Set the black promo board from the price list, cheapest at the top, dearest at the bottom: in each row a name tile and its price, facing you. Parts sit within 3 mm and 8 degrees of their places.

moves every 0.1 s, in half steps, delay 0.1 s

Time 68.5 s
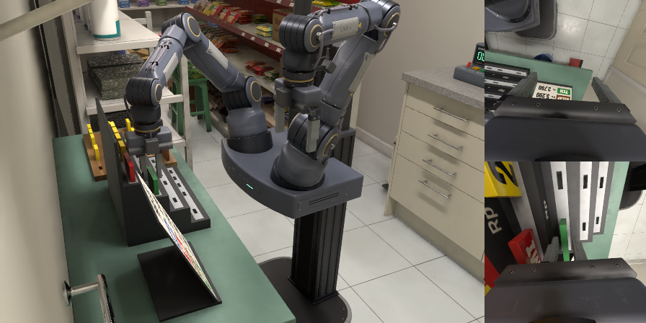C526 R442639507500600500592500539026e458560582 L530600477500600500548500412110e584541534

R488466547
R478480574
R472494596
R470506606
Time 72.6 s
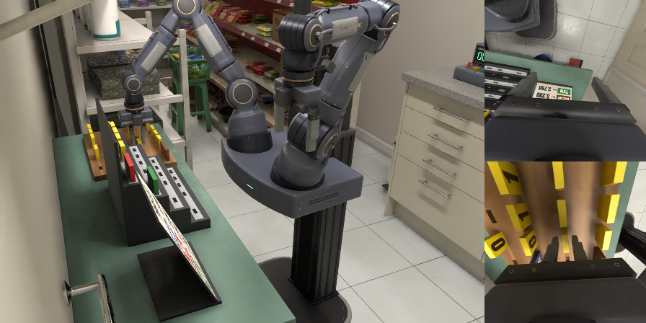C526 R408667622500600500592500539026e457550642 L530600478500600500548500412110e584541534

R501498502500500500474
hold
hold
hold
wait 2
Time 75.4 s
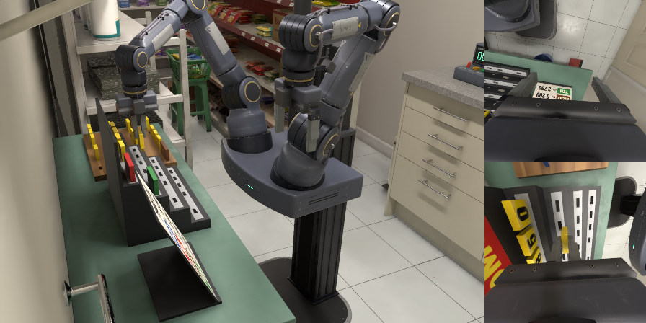C526 R427630551500600500592500539011e459547618 L530600478500600500548500412110e584541534

R523498417
R520502437
R512512463
R506520488
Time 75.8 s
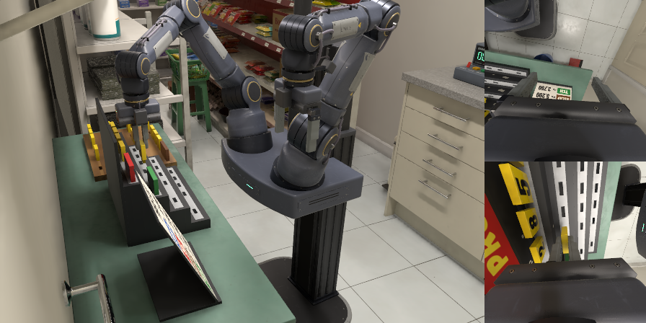C526 R432631531500600500592500539011e456551602 L530600477500600500548500412110e584541534

R500514500
hold
hold
hold
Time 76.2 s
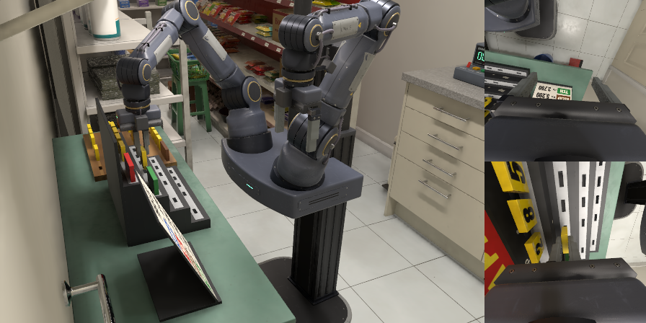C526 R432633531500600500592500539011e456552602 L530600477500600500548500412110e584541534

hold
hold
R501500504
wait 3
R502506503
R502516503
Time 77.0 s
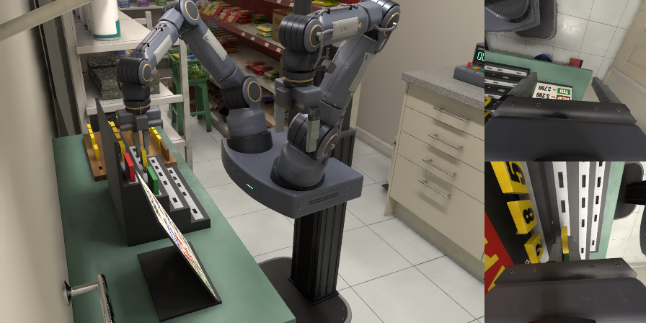C526 R432634531500600500592500539011e456551602 L530600477500600500548500412110e584541534

R502522503
R501520502
R501518502
R502516503
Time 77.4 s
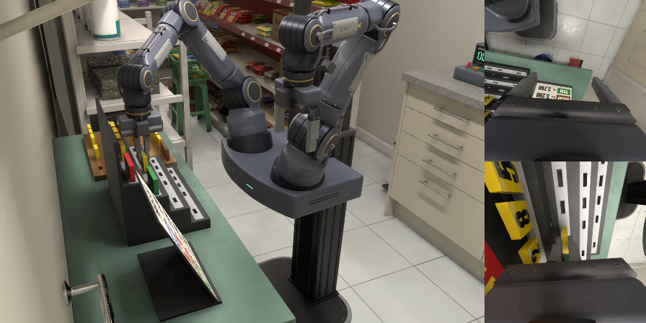C526 R432638531500600500592500539011e455552601 L530600477500600500548500412110e584541534

R501508502
hold
hold
R501500502500500500515
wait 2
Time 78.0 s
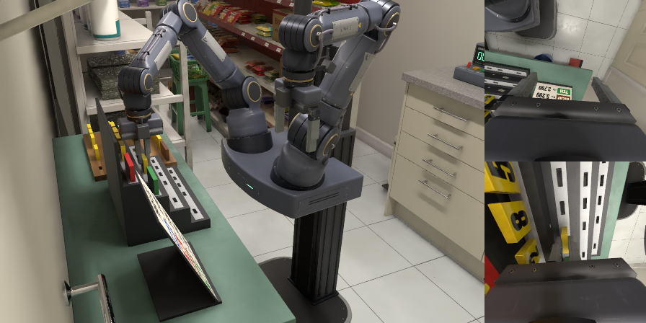C526 R433640531500600500592500539011e454553601 L530600477500600500548500412110e584541534

hold
hold
hold
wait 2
R500480503
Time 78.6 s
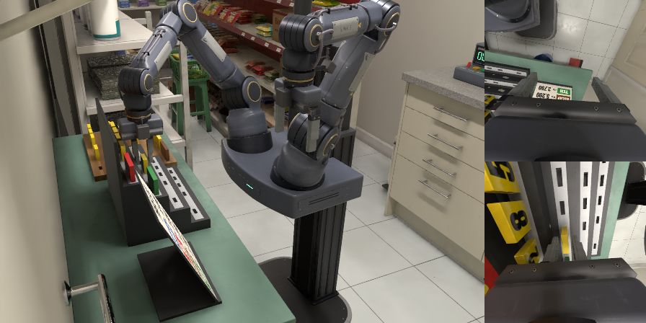C526 R433640531500600500592500539026e454553601 L530600477500600500548500412110e584541534

R500462507
R499458526
R496466551
R492486582
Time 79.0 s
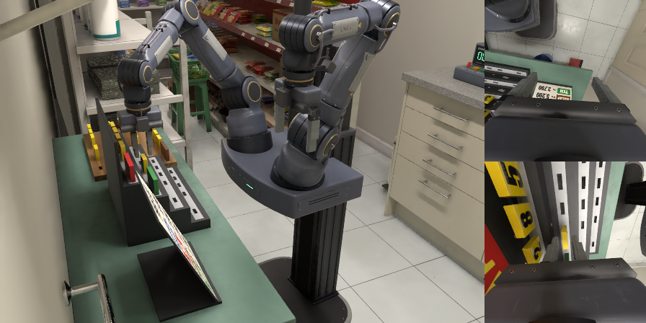C526 R432634533500600500592500539026e456551604 L530600477500600500548500412110e584541534

R490506603
R488518610
R489522608
R491526610
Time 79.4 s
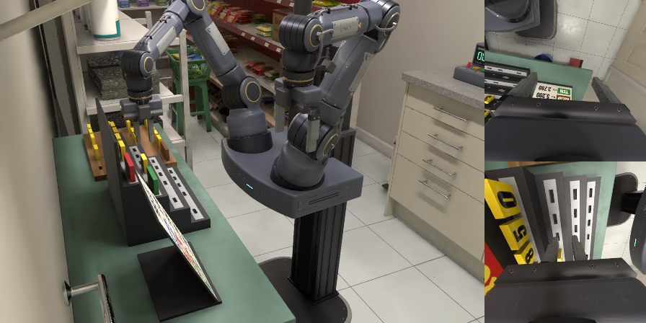C526 R430635556500600500592500539026e461545623 L530600478500600500548500412110e584541534

R491526610
R489526611
R488524607
R488524607
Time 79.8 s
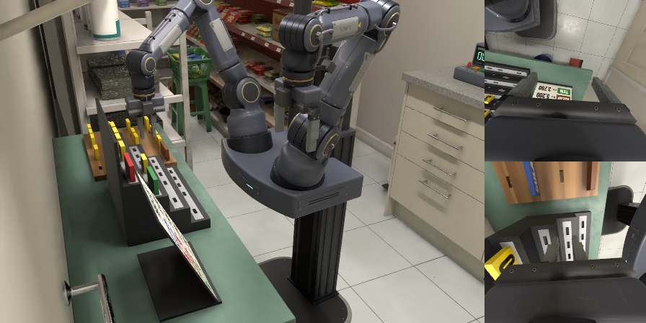C526 R427640577500600500592500539026e467543633 L530600478500600500548500412110e584541534

R490524606
R491524607
R489524608
R488526607
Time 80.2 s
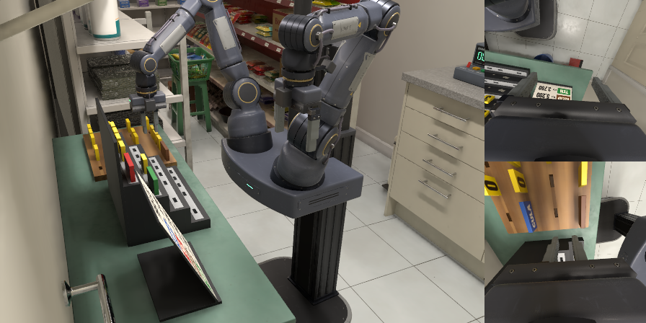C526 R425646601500600500592500539026e474542642 L530600478500600500548500412110e584541534

R488526607
R489526608
R490524603
R491524597
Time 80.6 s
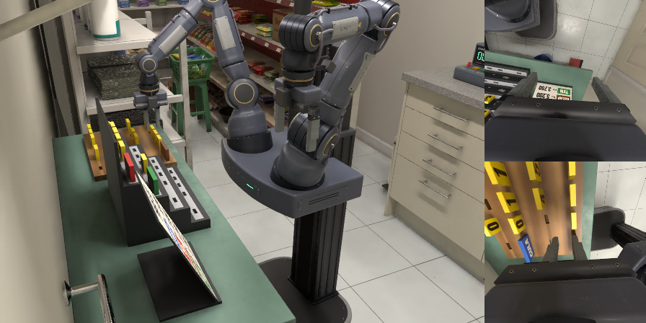C526 R422652627500600500592500539026e477542646 L530600478500600500548500412110e584541534

R493524580
R495528549
R497528520
R500516503
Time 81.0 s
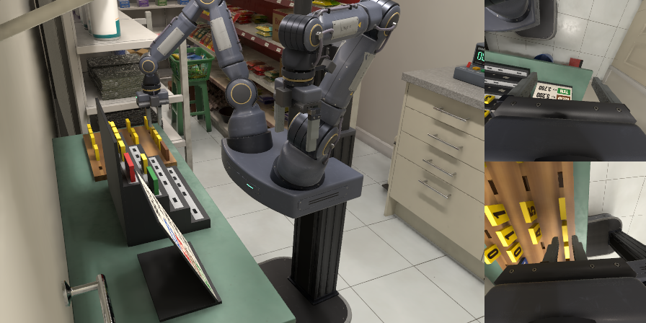C526 R420657641500600500592500539026e475543647 L530600478500600500548500412110e584541534

hold
hold
hold
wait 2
R502500499
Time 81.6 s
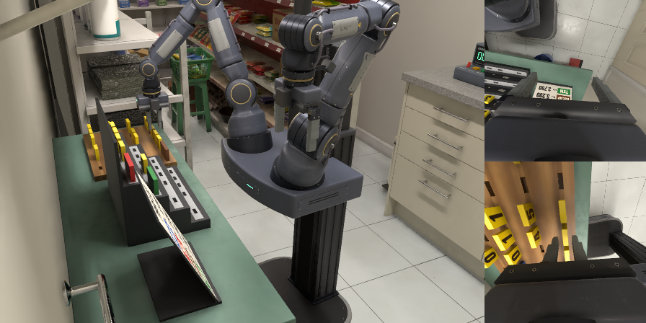C526 R420660641500600500592500539026e473544647 L530600478500600500548500412110e584541534

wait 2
R502498499
hold
R500508500
R500526500
R501534502
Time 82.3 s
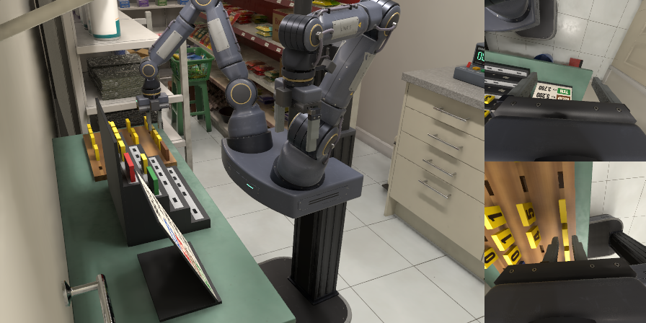C526 R420661641500600500592500539026e472544647 L530600478500600500548500412110e584541534

R501530502
R503520500
R502508499
hold
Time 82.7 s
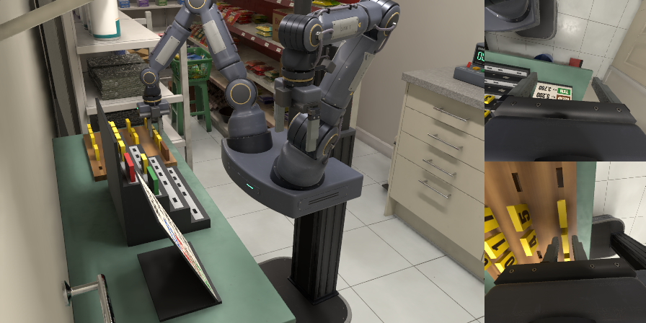C526 R420667641500600500592500539026e467546647 L530600478500600500548500412110e584541534

hold
R503498500500500500474
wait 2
R500500500
hold
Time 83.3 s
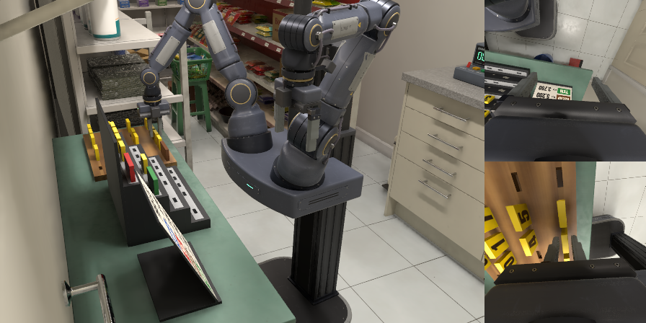C526 R420667641500600500592500539016e467546647 L530600478500600500548500412110e584541534

hold
hold
hold
R500482500
R502460499
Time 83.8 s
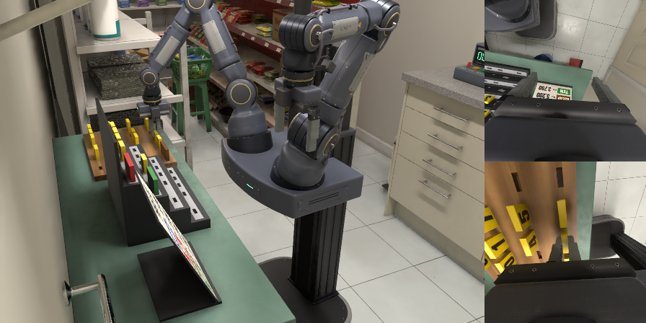C526 R420666641500600500592500539011e468546647 L530600478500600500548500412110e584541534

R502432499
R501410492
R503418465
R506436435
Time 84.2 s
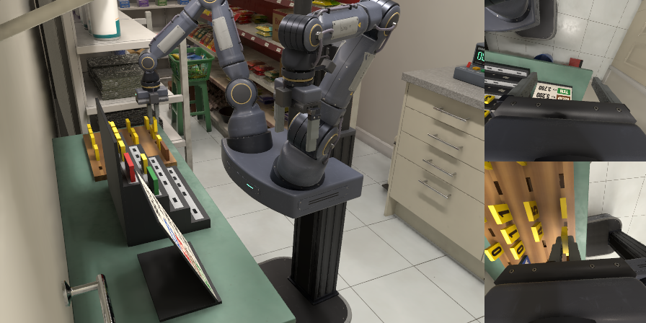C526 R420651640500600500592500539011e478542647 L530600478500600500548500412110e584541534

R506456415
R508468404
R508472398
R507472397
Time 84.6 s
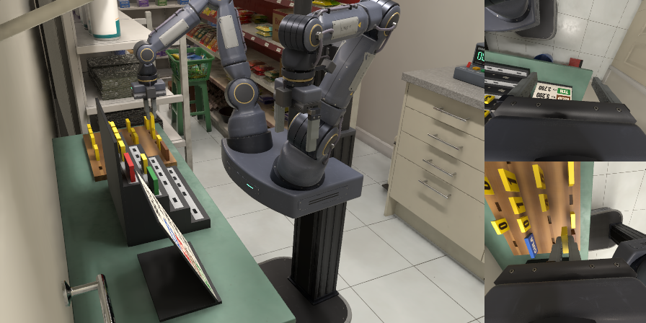C526 R422641617500600501592500539011e481541646 L530600478500600500548500412110e584541534

R507472400
R510472397
R508472398
R507474397
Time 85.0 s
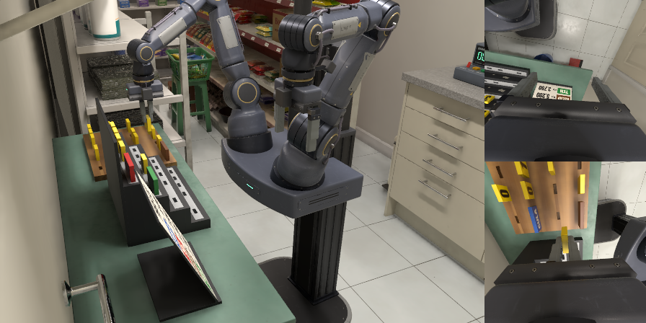C526 R423636598500600501592500539011e477541643 L530600478500600500548500412110e584541534

R507478397
R508482398
R510488397
R508492398
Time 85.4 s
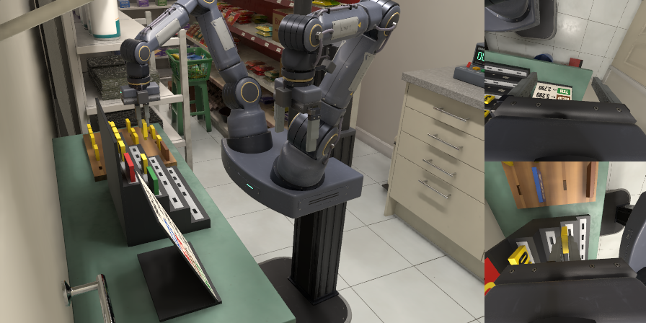C526 R425631575500600501592500539011e468543635 L530600478500600500548500412110e584541534

R507492397
R507492400
R508496411
R508502428
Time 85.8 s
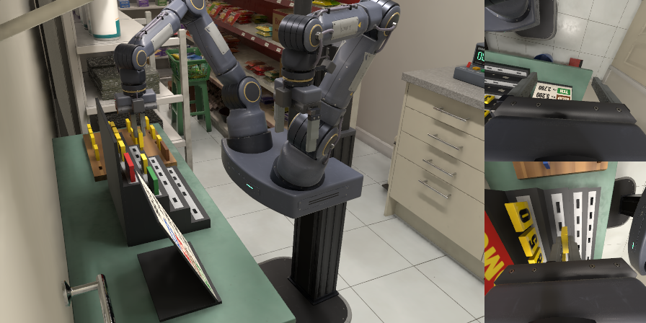C526 R426630552500600501592499539011e459546621 L530600478500600500548500412110e584541534

R504512459
R502518486
R502512499
R502504503
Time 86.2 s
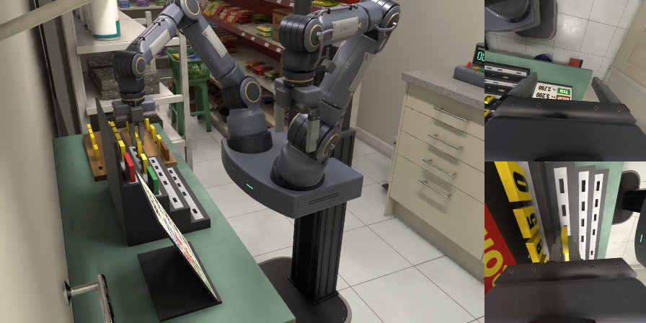C526 R427633544500600500592500539011e456549613 L530600477500600500548500412110e584541534

hold
hold
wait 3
R501500504
hold
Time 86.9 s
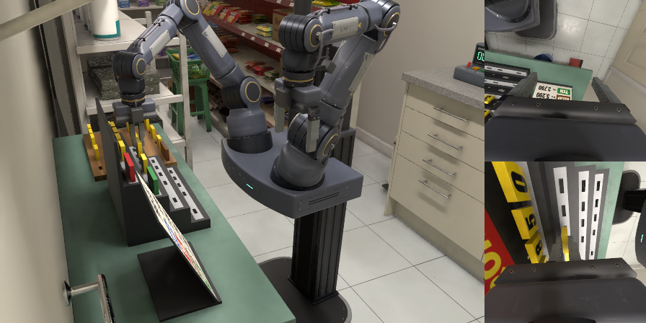C526 R427633544500600500592500539011e455549613 L530600477500600500548500412110e584541534

hold
hold
R501508502
R504516502
R502520503
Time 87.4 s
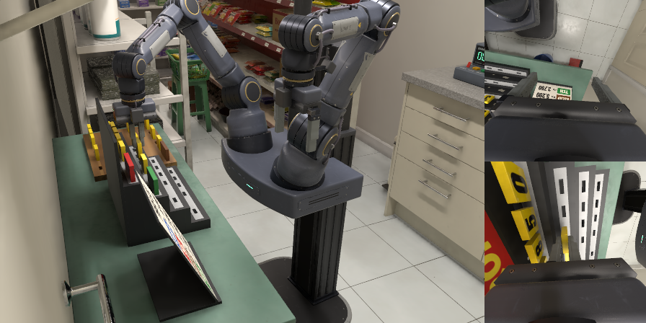C526 R427634544500600500592500539011e455550612 L530600477500600500548500412110e584541534

R501520502
R501518502
R501516502
hold
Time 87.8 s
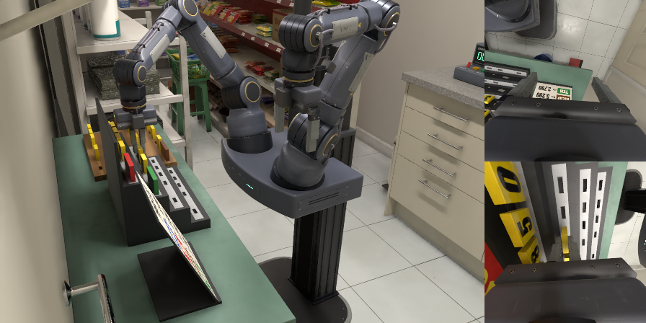C526 R427639544500600500592500539011e454550611 L530600477500600500548500412110e584541534

hold
hold
R501500502500500500515
hold
hold
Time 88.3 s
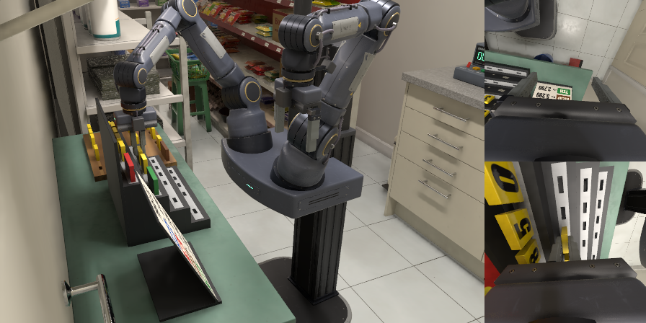C526 R427640544500600500592500539015e454551611 L530600477500600500548500412110e584541534

hold
hold
R502498503
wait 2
R501480502
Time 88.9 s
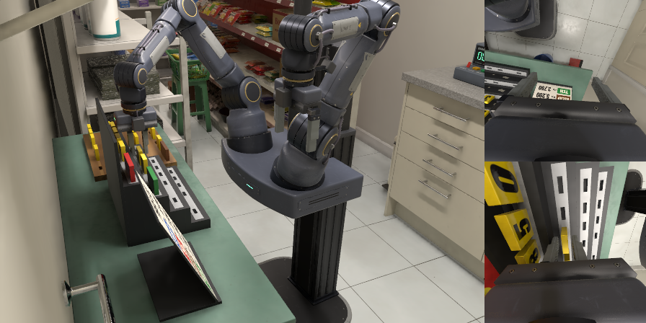C526 R427640545500600500592500539026e454551611 L530600477500600500548500412110e584541534

R499462506
R495460524
R488466547
R478486574
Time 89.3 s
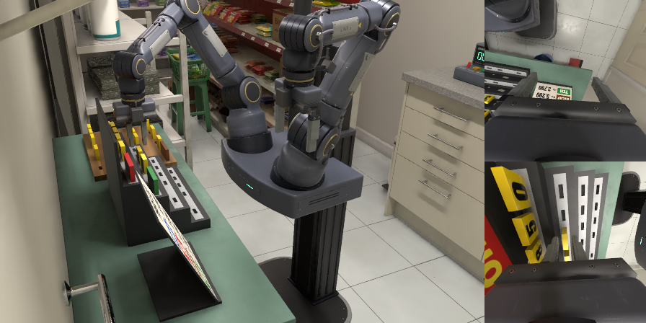C526 R426633548500600500592500539026e456549614 L530600477500600500548500412110e584541534

R471504595
R470514603
R470518603
R469520601
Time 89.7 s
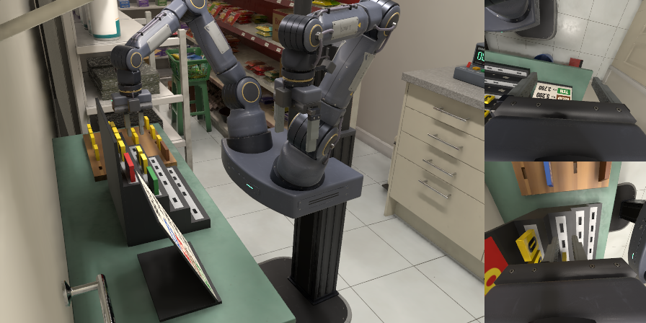C526 R419634568500600500592500539026e460546626 L530600478500600500548500412110e584541534

R469520604
R470520603
R472520602
R472520602
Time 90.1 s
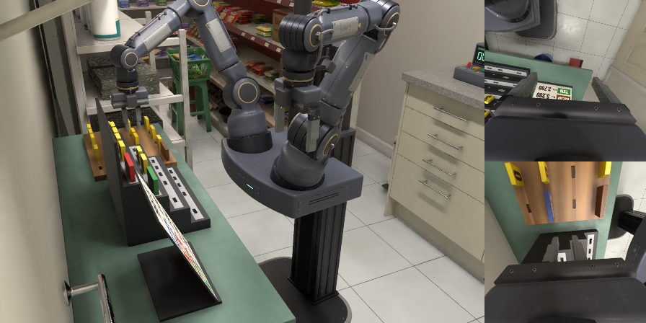C526 R412639594501600500592500539026e465545638 L530600478500600500548500412110e584541534

R469520601
R469520601
R469520604
R470520600
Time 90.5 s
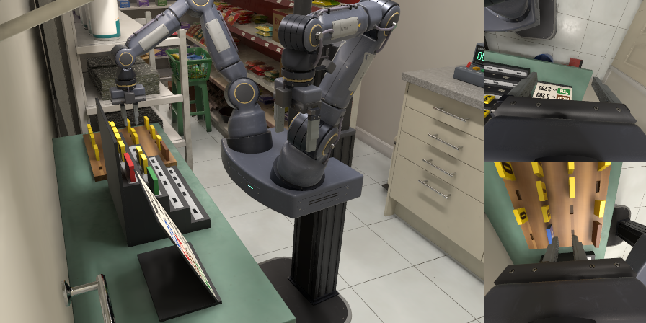C526 R404644616501600500592500539026e466546643 L530600478500600500548500412110e584541534

R470520600
R470520603
R470520603
R469520604
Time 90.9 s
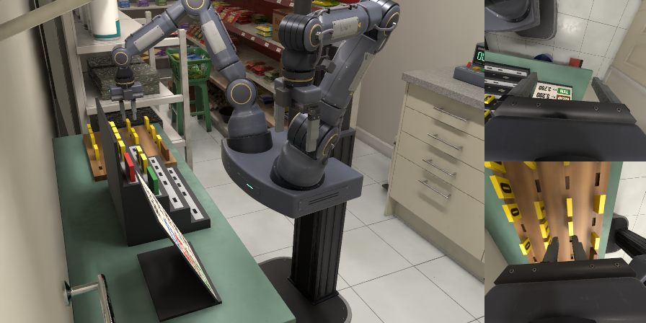C526 R398649638501600500592499539026e463548647 L530600478500600500548500412110e584541534

R469520604
R470520600
R470520600
R475520589
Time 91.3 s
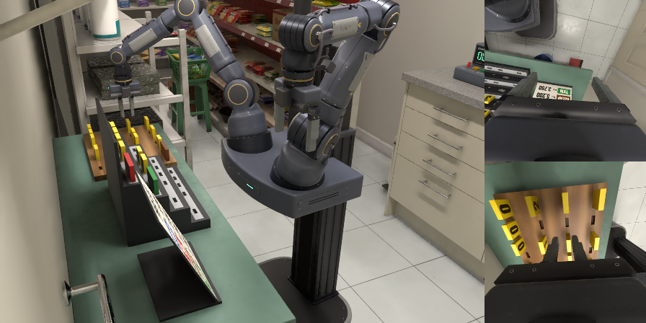C526 R391654661501600500592499539026e457554652 L530600478500600500548500412110e584541534

R480522573
R487524542
R495524516
R501514502
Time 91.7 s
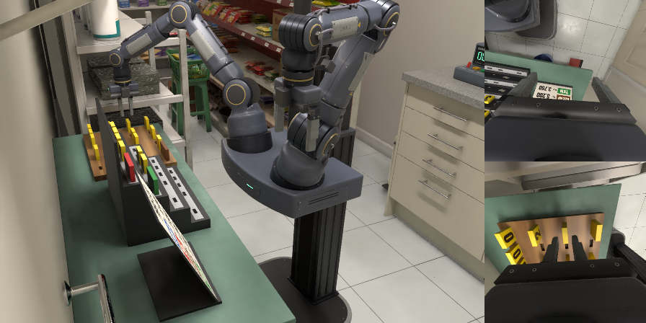C526 R387659671501600500592499539026e453559656 L530600478500600500548500412110e584541534

hold
R502498499
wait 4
R503496498
hold
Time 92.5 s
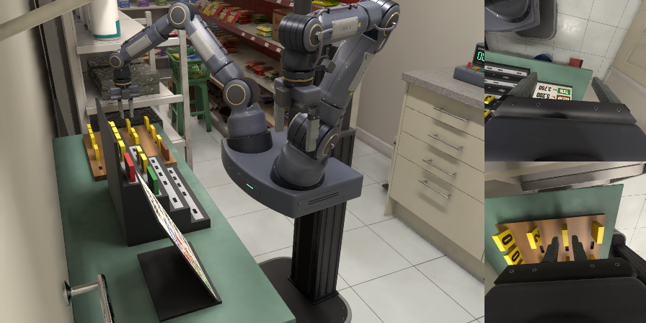C526 R387660671500600500592500539026e452560656 L530600478500600500548500412110e584541534

R502498499
hold
hold
R502516499
R502532499
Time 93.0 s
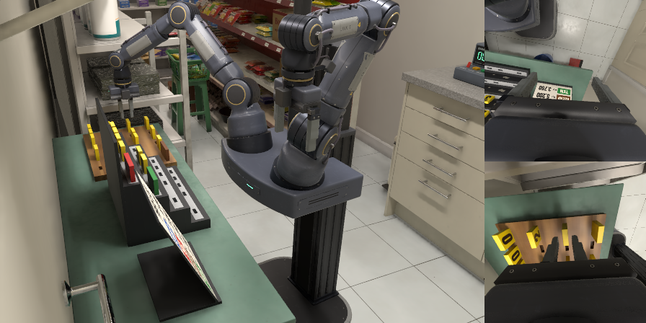C526 R387660671500600500592500539026e452560656 L530600478500600500548500412110e584541534

R503534500
R503526500
R503514500
hold
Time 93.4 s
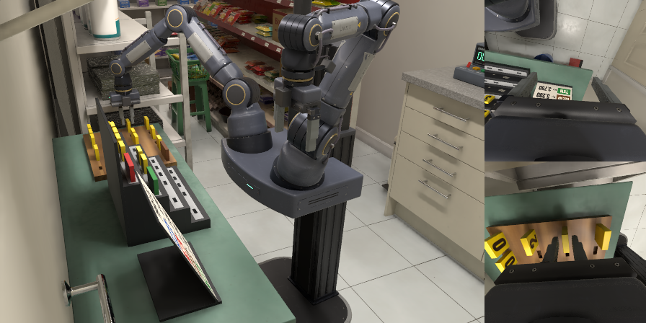C526 R387667671500600500592500539026e449563657 L530600478500600500548500412110e584541534

hold
R502498499500500500474
hold
hold
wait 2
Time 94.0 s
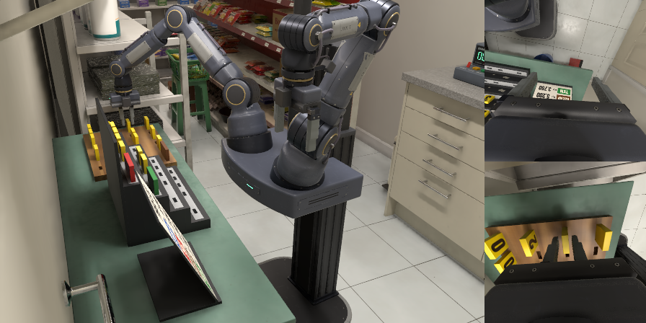C526 R387667671501600500592499539019e449563657 L530600478500600500548500412110e584541534

hold
hold
hold
R503480500
R503458500
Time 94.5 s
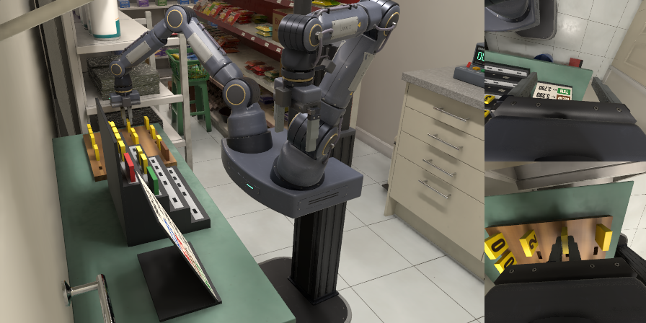C526 R387667671501600500592499539011e449563657 L530600478500600500548500412110e584541534

R502430496
R504412489
R512420466
R521444441
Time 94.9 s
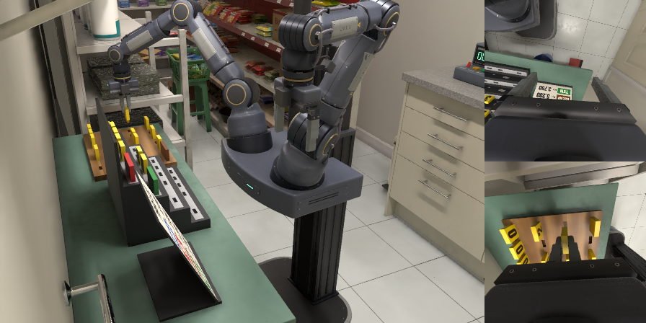C526 R388651669500600500592500539011e455557655 L530600478500600500548500412110e584541534

R527466419500500500500
R529476405
R531480401
R531480401
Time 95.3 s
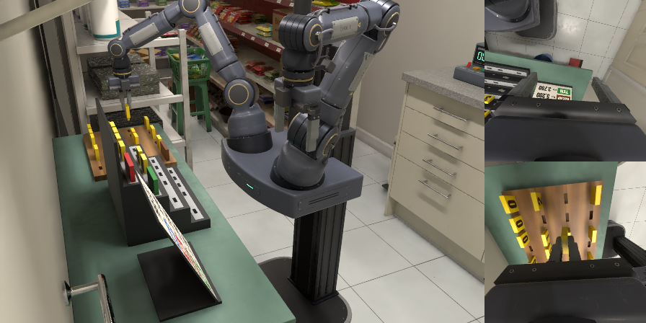C526 R393644650500600501592500539011e462550650 L530600478500600500548500412110e584541534

R531480401
R531482401
R532482400
R532482400
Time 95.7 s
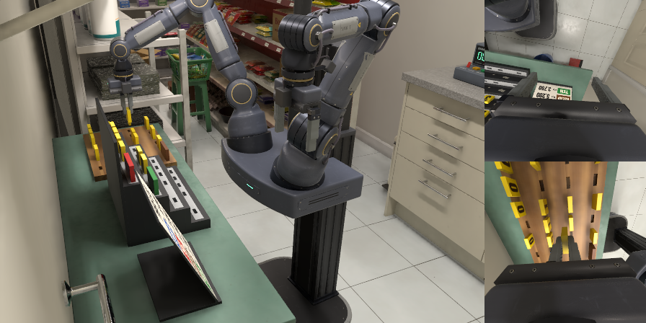C526 R400640628500600501592500539011e467546646 L530600478500600500548500412110e584541534

R531480401
R532480403
R532480400
R531482401
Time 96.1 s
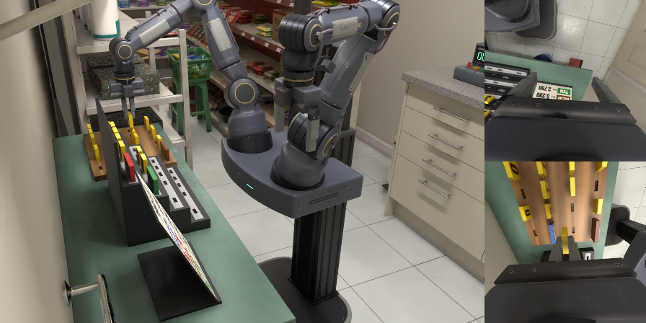C526 R407636606500600501592500539011e468544642 L530600478500600500548500412110e584541534

R531482401
R532482400
R532484400
R532486400
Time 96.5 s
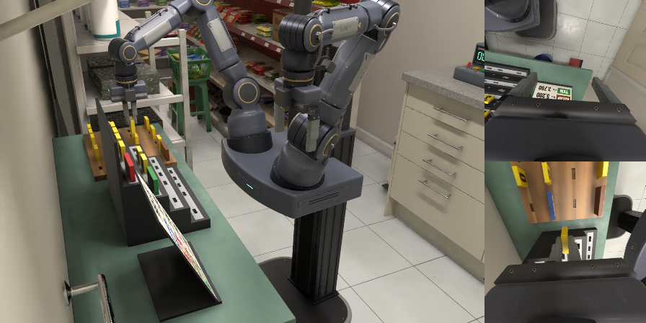C526 R413633584500600501592500539011e465544637 L530600478500600500548500412110e584541534

R531488401
R531490401
R527494417
R522500433
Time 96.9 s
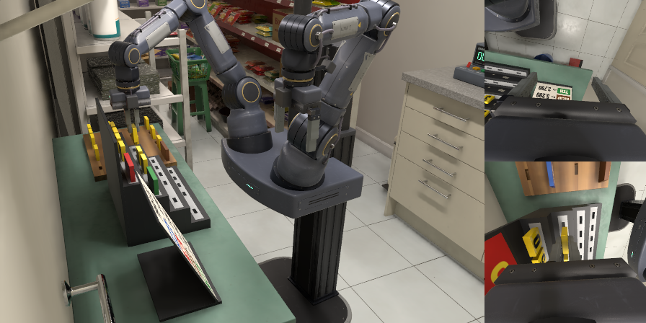C526 R420630563500600501592500539011e460546626 L530600478500600500548500412110e584541534

R514510462
R506518485
R503514500
hold
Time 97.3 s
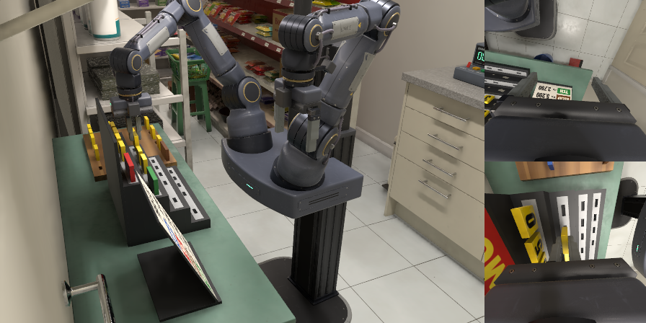C526 R422633555500600500592500539011e457548620 L530600477500600500548500412110e584541534

hold
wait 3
R501500504
hold
hold
